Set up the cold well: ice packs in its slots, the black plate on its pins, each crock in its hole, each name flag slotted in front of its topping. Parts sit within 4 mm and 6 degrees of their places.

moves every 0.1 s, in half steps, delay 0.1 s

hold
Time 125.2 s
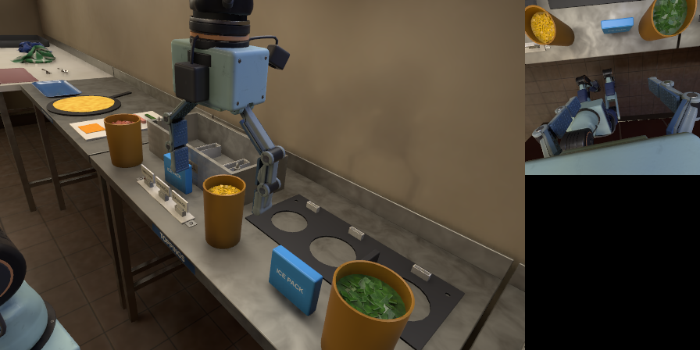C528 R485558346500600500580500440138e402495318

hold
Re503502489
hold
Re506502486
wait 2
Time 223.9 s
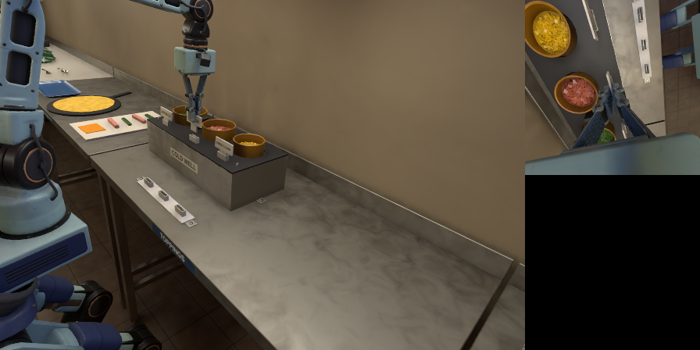C528 R451579483496600497428495431003e385499430

hold
R500502500
hold
hold
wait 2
R500508500
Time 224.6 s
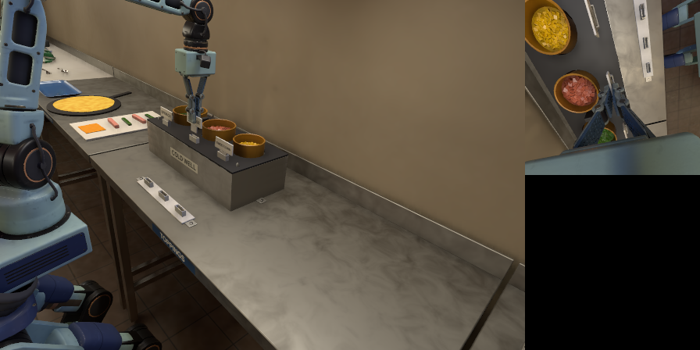C528 R451580484496600497428496431003e385500430

R501516502
R501520502
R500520500
R500518500
R500518500
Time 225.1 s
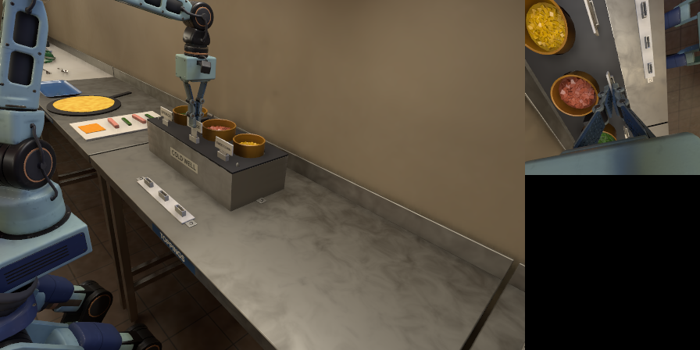C528 R451585484496600497428495431003e386500432

R500516500
R501514502
hold
hold
hold
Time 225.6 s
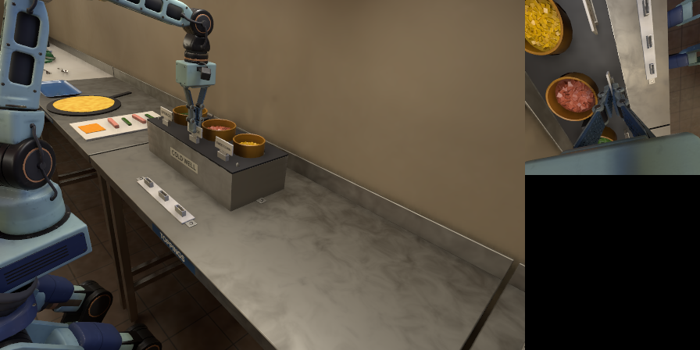C528 R451588484496600497427495431003e386500432

R500502500
hold
R500502500500500500510
R500502500500500500503
hold
R498500501
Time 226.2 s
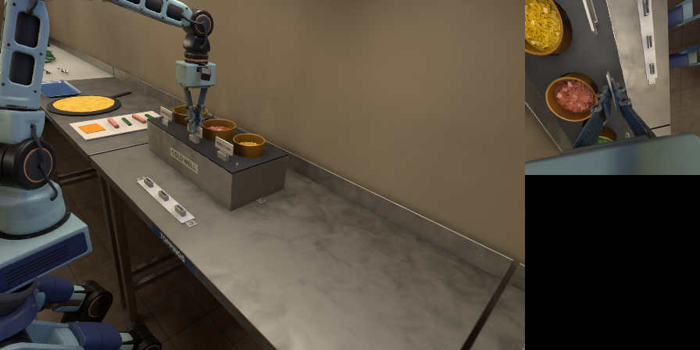C528 R451588484496600497427495431008e386500432

R498500501500500500516
R500500500
hold
hold
R500496500
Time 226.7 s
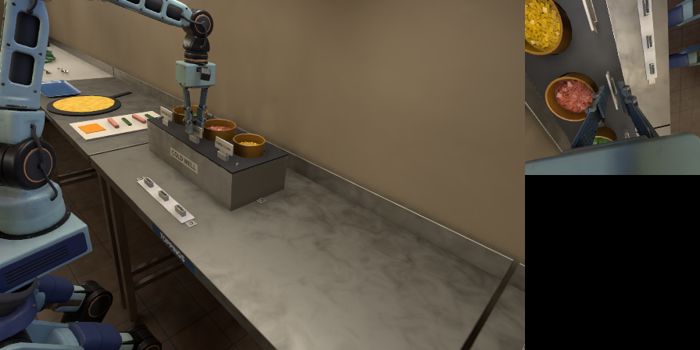C528 R451588484496600497428495431024e386500432

R500476500
R498450501500500500508
R491424505501500498500
R484408509503500495514
R474414511
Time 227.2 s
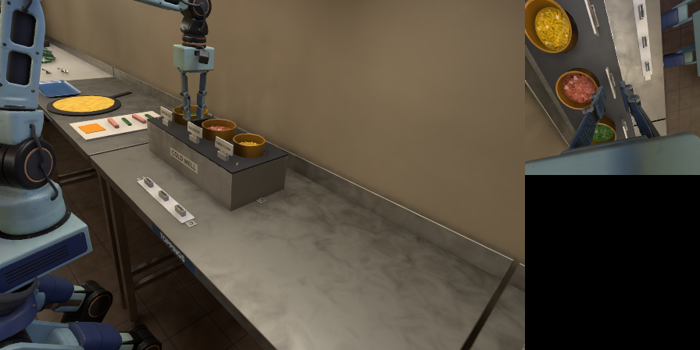C528 R449575485498600498427497431035e385499429

R468430513501500498500
R474454511
R485474506502500499500
R497490503
hold
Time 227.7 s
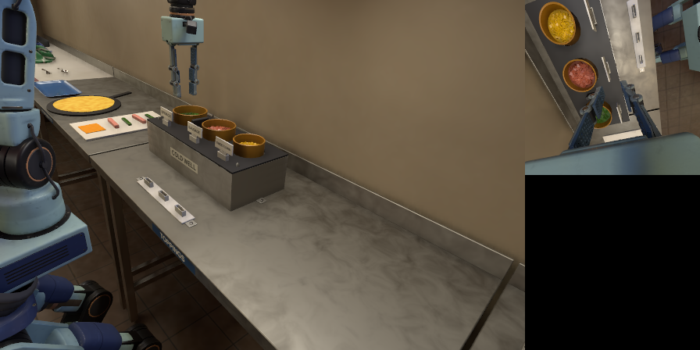C528 R443561487500600500427500431039e382497424

hold
hold
hold
hold
hold
